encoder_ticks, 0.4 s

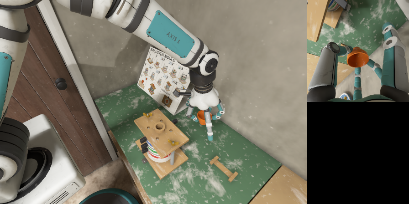R joints 20 28 100 -3 39 12, 619 -213 206, 19 -11 -98, 85 -48 22, 52, tips 0 -34 146, 91 -30 145, 19 27 146, -20 27 146, -96 -31 142. Torso joints 733. Base. Camera 207 -376 645, 50 56 -66, 71 -70 -6
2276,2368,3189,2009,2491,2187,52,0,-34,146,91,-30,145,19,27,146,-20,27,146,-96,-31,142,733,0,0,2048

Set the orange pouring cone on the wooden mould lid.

2217,2180,3393,1950,2496,2425,37,0,-27,143,90,-30,145,15,21,144,-15,21,144,-89,-29,145,733,0,0,2048
